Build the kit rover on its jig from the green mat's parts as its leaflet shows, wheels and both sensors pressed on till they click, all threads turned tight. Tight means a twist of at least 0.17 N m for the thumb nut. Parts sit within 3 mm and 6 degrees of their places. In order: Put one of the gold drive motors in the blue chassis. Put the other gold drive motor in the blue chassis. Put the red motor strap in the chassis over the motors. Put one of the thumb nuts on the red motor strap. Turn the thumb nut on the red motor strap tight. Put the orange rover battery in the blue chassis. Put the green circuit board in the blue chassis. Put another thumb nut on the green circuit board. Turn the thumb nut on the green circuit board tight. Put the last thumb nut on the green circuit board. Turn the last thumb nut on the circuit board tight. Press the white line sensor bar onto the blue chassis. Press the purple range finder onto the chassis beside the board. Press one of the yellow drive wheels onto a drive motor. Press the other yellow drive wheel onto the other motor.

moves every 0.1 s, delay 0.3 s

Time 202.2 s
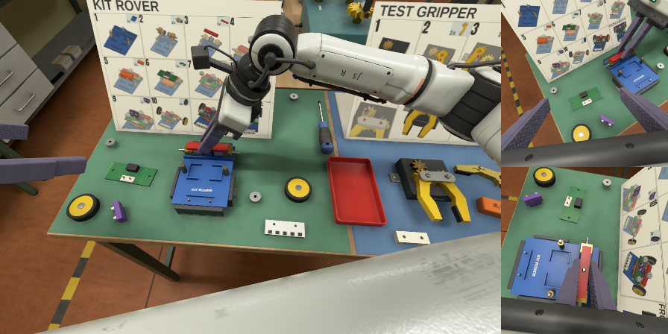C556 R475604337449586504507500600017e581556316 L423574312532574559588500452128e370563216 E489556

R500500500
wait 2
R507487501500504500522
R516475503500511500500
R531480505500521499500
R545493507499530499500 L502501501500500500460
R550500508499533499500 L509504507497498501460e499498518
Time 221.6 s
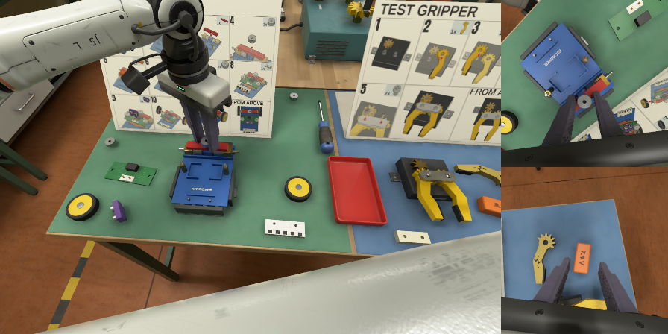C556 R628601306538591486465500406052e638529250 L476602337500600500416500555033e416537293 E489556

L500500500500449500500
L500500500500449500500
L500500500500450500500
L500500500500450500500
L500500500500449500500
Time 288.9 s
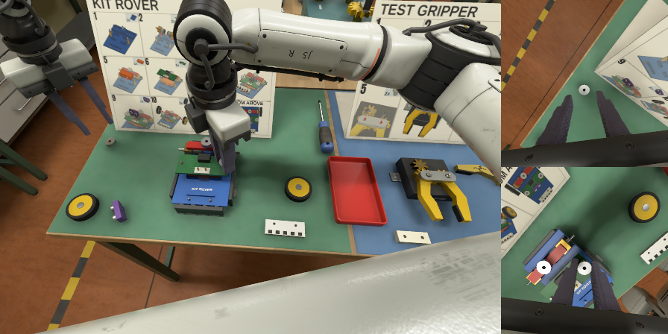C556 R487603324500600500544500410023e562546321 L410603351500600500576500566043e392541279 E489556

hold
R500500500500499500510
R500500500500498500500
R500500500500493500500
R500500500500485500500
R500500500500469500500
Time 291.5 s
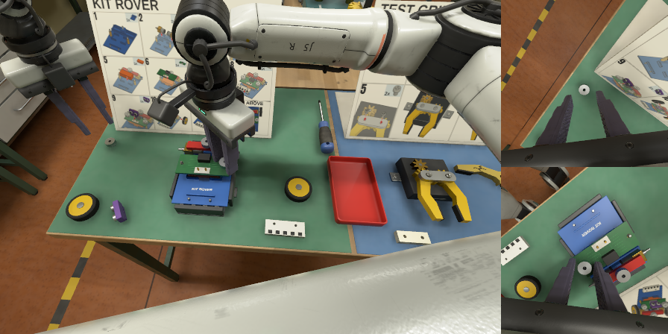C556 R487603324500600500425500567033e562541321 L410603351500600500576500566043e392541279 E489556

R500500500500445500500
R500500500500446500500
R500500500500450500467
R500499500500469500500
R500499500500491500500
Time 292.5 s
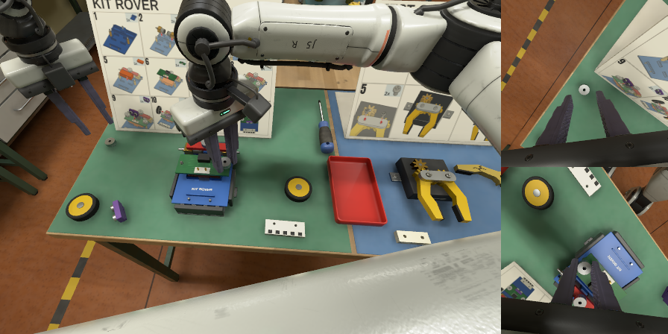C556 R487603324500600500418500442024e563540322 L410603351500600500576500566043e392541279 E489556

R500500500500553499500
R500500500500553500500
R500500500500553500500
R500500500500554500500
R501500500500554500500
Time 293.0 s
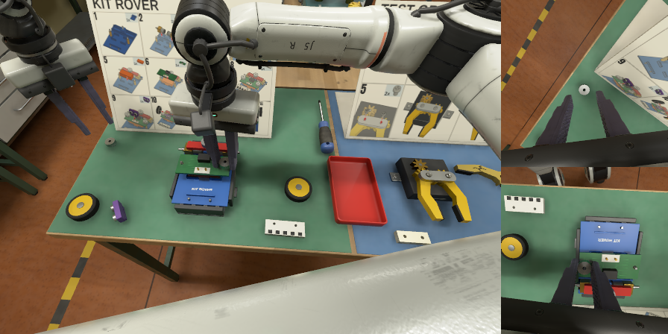C556 R487603324500600500404500527024e562540322 L410603351500600500576500566043e392541279 E489556

R501500500500553500500
R501500500500553500500
R501500500500553500500
R500500500500553500500
R500500500500554500500
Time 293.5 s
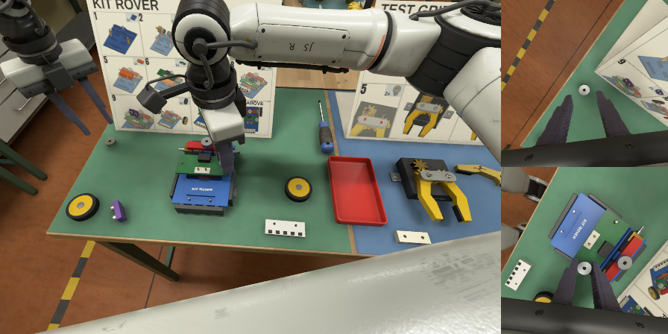C556 R487603324500600500473500596024e562541321 L411603351500600500576500566043e392541279 E489556

R501500500500554500500
R501500500500553500500
R500500500500553500500
R500500500500554500500
R500500500500554500500
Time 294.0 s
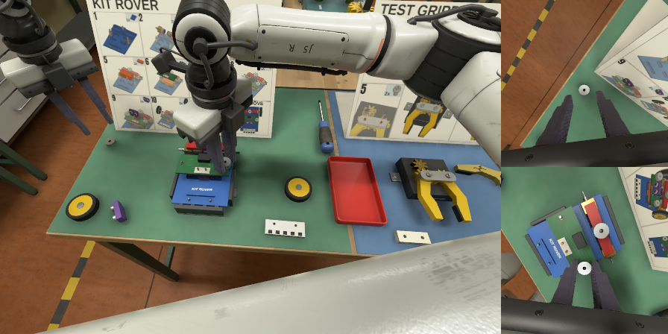C556 R487603324500600500560500580024e562543321 L410603351500600500576500566043e392541279 E489556

R500500500500554500500
R501500500500554500500
R500500500500554500500
R500500500500554500500
R500500500500554500500
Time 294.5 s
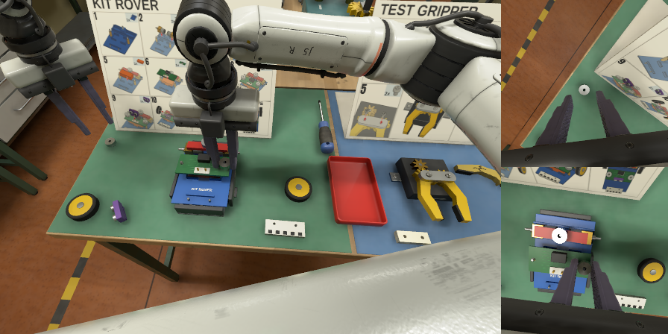C556 R487603324500600500598500481024e562544321 L410603351500600500576500566043e392541279 E489556

R500500500500550500500
R499500500500531500500
R499500500500512500500
hold
hold
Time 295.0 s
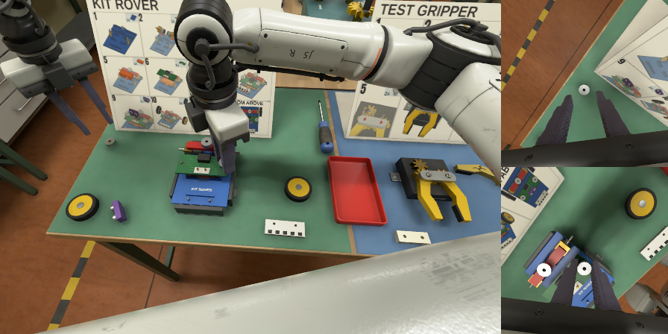C556 R488603324500600500542500409024e562546321 L410603351500600500576500566043e392541279 E489556

R500500501500507500500
R500500501500512500500
R500500501500509501500
hold
hold
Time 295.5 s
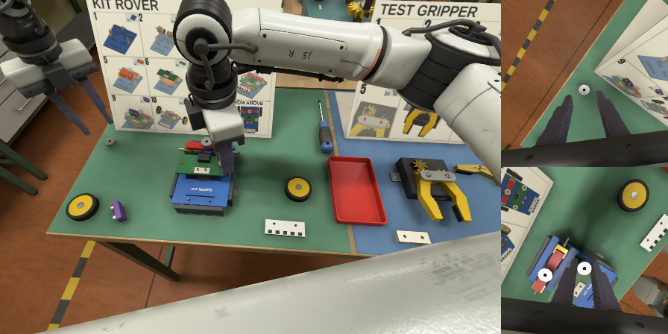C556 R488603324500600500532500405024e562546321 L410603351500600500576500566043e392541279 E489556

L499511500
L499523500
L499529500
L500529501
L500524501
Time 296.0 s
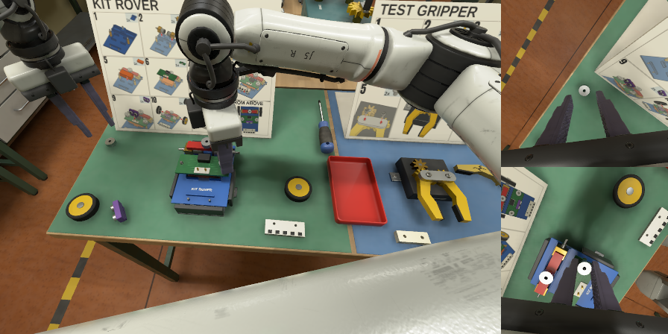C556 R487603324499600500527500404024e562547321 L410605351500600500576500565043e392542279 E489556

L500518500
L500509500
hold
hold
R499500501500500500510 L500500500500499500460
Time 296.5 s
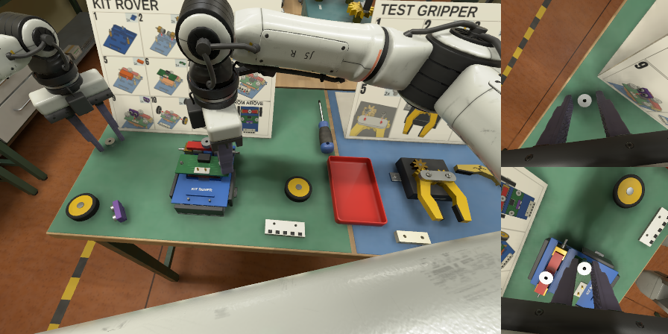C556 R488603324499600500527500404024e562547321 L410619351500600500576500566043e393548279 E489556

L499500500500499500460
L499500500500500500460
hold
L501500500500500500463
hold
L500500500
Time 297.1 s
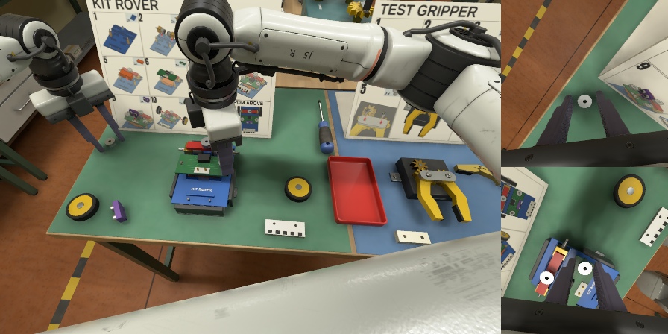C556 R487603324499600500527500404034e562547321 L410619351500600500575500566037e393548278 E489556

hold
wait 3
R501487499500499500500 L502487499500499500500
R504475497500496500540 L506473497500497500500e496486498
R513475489500486502540e516480501 L521466490500490500500e495483498
R522482482499476503540e528485499 L536468482500483500500
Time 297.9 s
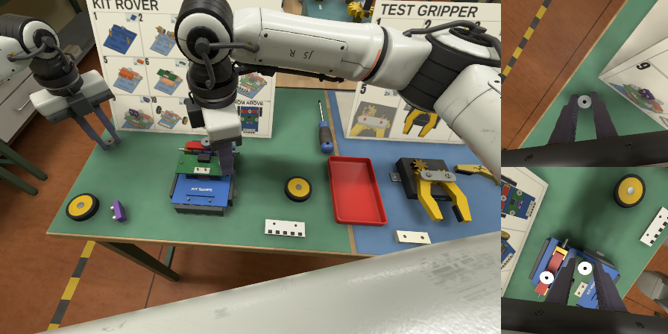C556 R487603324499600500527500404034e562547321 L410619351500600500575500566023e393548278 E489556

R527495479498470503540e530497497 L545475478499478500500
R527506477497469503540 L550481476499475499500
R527512477496469503537 L552485475499474499500
R527512477496469503500 L553483475499474500500
R528513476496469502500 L553484474499475500500
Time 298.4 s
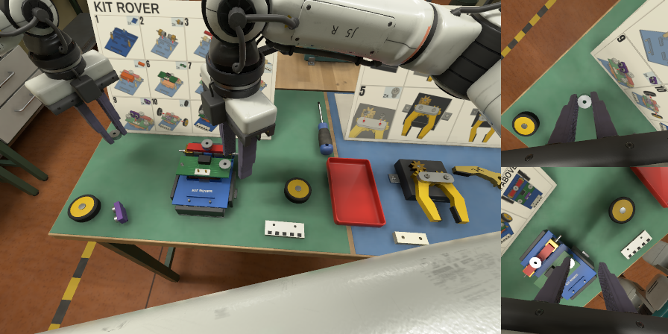C556 R496594317496600498557501418061e572541321 L424604345500600501557499582023e390542278 E489556

R528513477496470501500 L552486475499475499500
R525511480496473501500 L546491478499477499500
R522509483497477500500 L538498481499481499500
R516507488498483500500 L523506488499488499500
R510505492498489500500 L510512495500495500500
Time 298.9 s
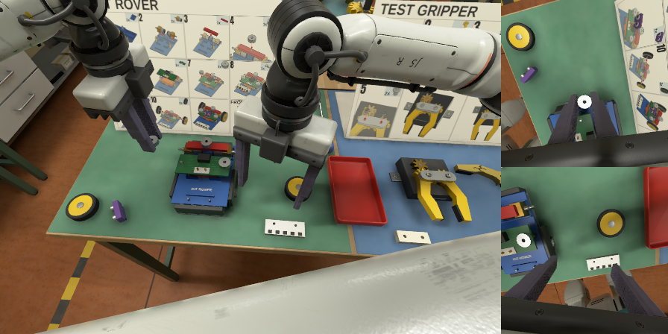C556 R511600304495599488593501463098e588546316 L453595331499600501512499599023e396540283 E489556

R504502496 L502510499
hold
L500500501500500499500
R500500500
hold
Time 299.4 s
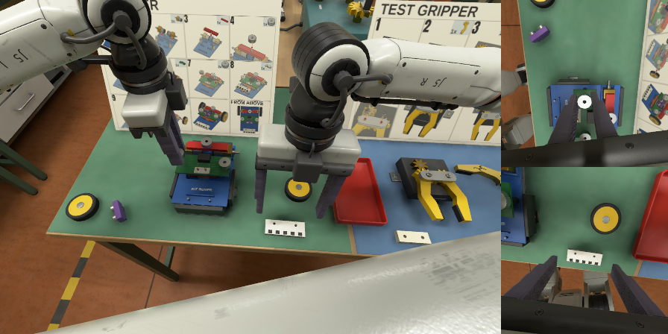C556 R518603298498599483600501491098e594549313 L464597325499600500493500600023e401542286 E489556

hold
L499505500
L498509500
L498509500
L499507500
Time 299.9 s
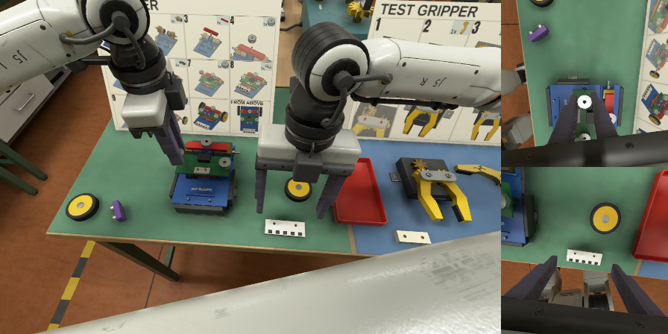C556 R519603298498599483600501491098e594549313 L464598325500600500493500600023e401542286 E489556

L500506500
L500505500500499501500
hold
L500501500500500500500
hold
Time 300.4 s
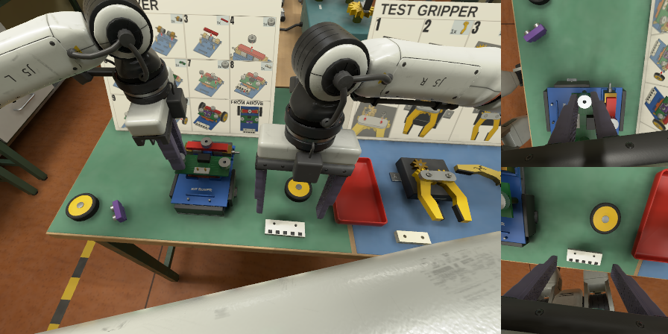C556 R519603298498599483600500490098e594549313 L463602325500600500492500600023e401544285 E489556

hold
L500501500500522500500
L500501501500545500500
L500501501500552500500
L500501501500553500500
L500501501500553500500
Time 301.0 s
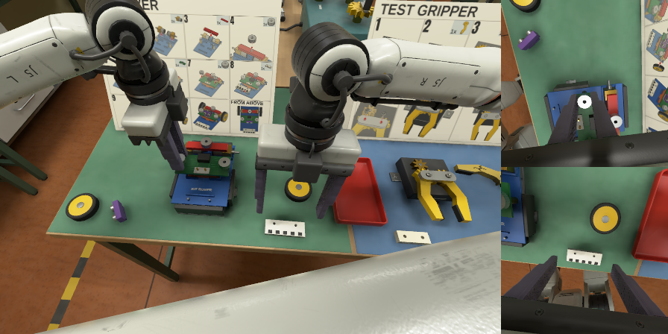C556 R519603298498599483600500490098e594549313 L463602325500600500515500599023e401544285 E489556

L500501501500552500500
L500501501500552500500
L501501501500552500500
L501501501500552500500
L501501501500553500500
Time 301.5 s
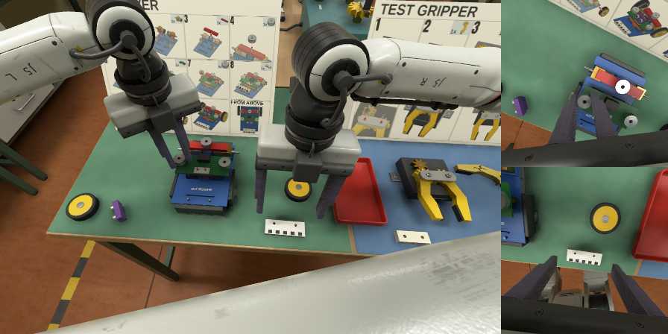C556 R519603298498599483600500490098e594549313 L463602326500600500587500549023e401543285 E489556

L501501500501553500500
L501501500501552500500
L501501500500552500500e500495500
L501501500500553500500
L501501500500553500500
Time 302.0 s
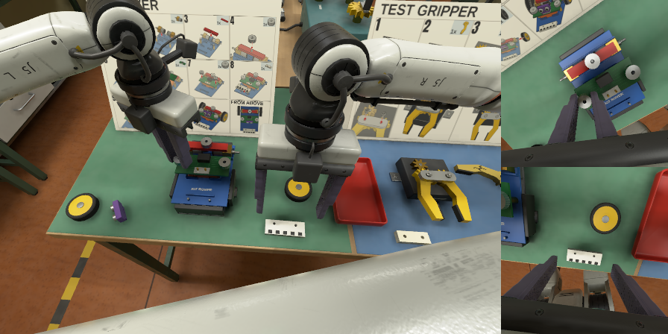C556 R519603298498599483600500490098e594549313 L464602326500600501583500445023e401542285 E489556

L501501500500552500500
L501501499500552500500
L500501499500553500500
L500501499500553500500
L500501499500552500500
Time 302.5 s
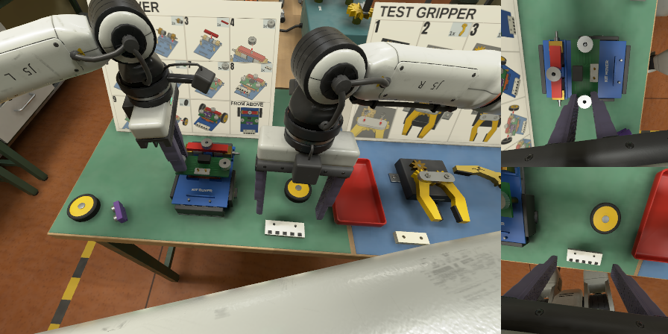C556 R519604298498599483600500490098e594549313 L464603325500600500498500400023e400541285 E489556

L500501499500552500500
L500501499500552500500
L500501499500553500500
L500501499500553500500
L500501499500552500500
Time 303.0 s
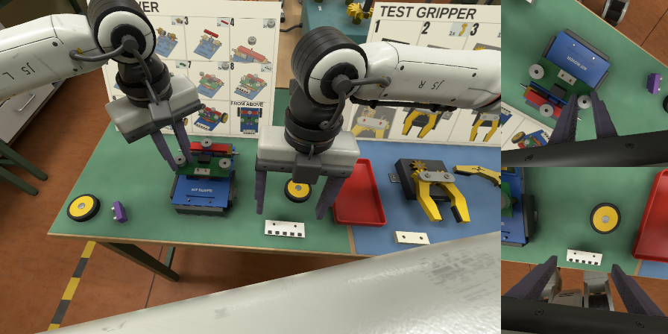C556 R519604298498599483600501490098e594549313 L464603325500600500415500448023e400541285 E489556

L500501499500552500500
L500501500500553500500
L500501500500549500500
L500501500500530500500
L500501500500511500500
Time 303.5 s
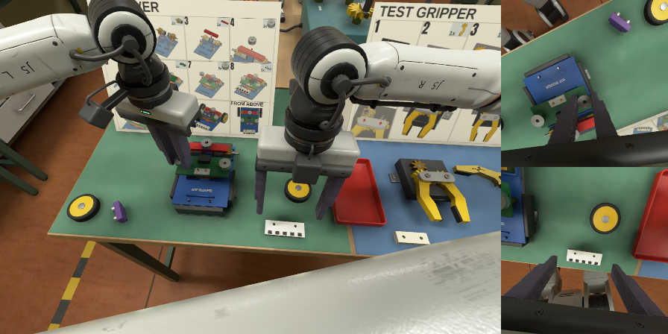C556 R519604298498599483600500490098e594549313 L464603325500600500406500534023e400540285 E489556

hold
hold
L500501500500499500510
L500502500500497500500
L500502499500492500500
L500500499500485500500
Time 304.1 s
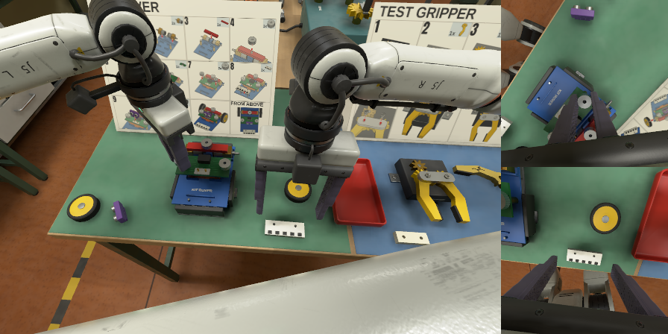C556 R519604298498599483600501490098e594549313 L463603325500600500433500574023e400540285 E489556

L500499500500470500500
L501500500500456500500
L501500500500451500500
L500499500500450500500
L500500500500449500500
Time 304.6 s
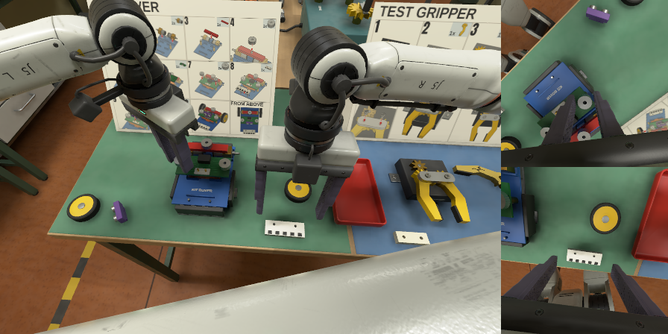C556 R519604298498599483600500490098e594549313 L463604325500600500415500553033e400540285 E489556

L500500501500449500500
L501500501500449500500e500499500
L500500500500449500500
L500500500500450500500
L500500500500450500500
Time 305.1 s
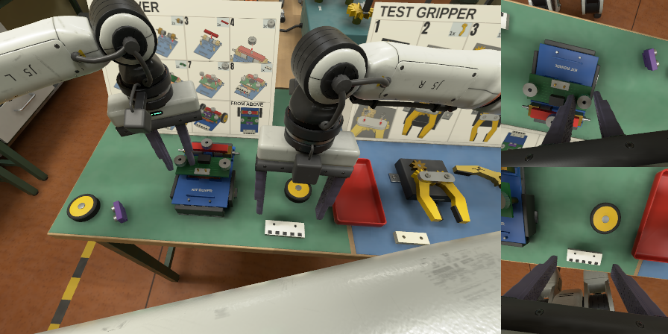C556 R519604298498599483600500490098e594549313 L464604325500600500408500461033e400541285 E489556

L500500500500449499500
L500500500500449499500
L500500500500450500500
L500500500500450500500
L500500500500449500500
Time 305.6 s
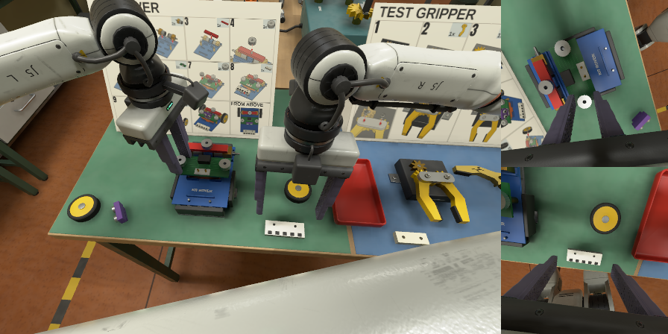C556 R519604298498599483600501490098e594549313 L464604325500600500480500402033e400542285 E489556

L500500500500449500500
L500500500500450500500
L500500500500450500500e501499501
L500500500500449500500
L500500500500449500500
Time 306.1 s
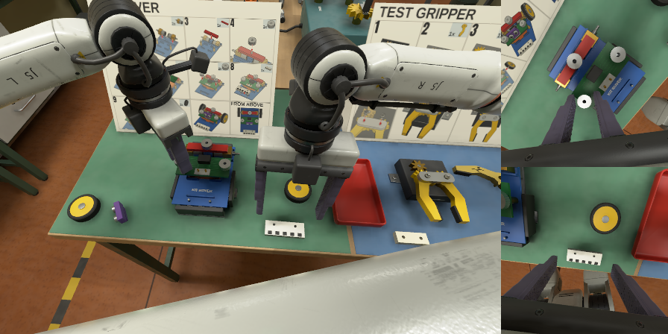C556 R519604298498599483600500490098e594549313 L464604325501600500570500428033e400543285 E489556

L500500500500449500500
L500500500500449500500
L500500500500450500500
L500500500500450500500
L500500500499449500500
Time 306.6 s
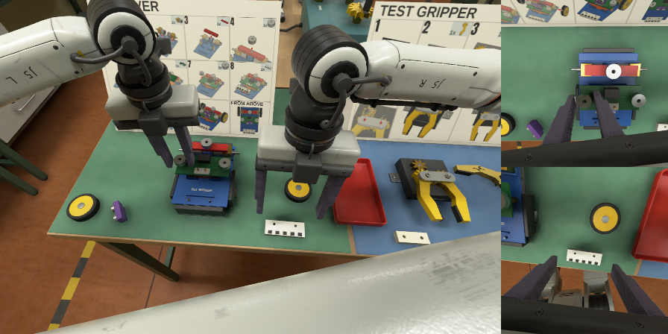C556 R519604298498599483600500490098e594549313 L464603325500600501599500517033e400543285 E489556

L500500500499449500500
L500500500500450500500
L500500500500453500467
L500500500500471500500
L500500500500492500500
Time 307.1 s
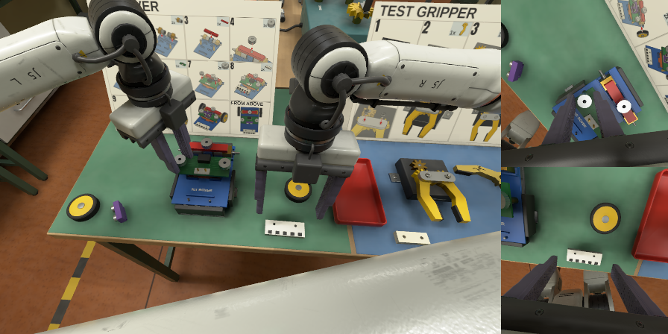C556 R519604298498599483600500490098e594549313 L464603325500600500541500591033e401545285 E489556

L500500500500506500500
L500500500500515500500
L500500500500532500500
L500500500500547500500
L500500500500553500500
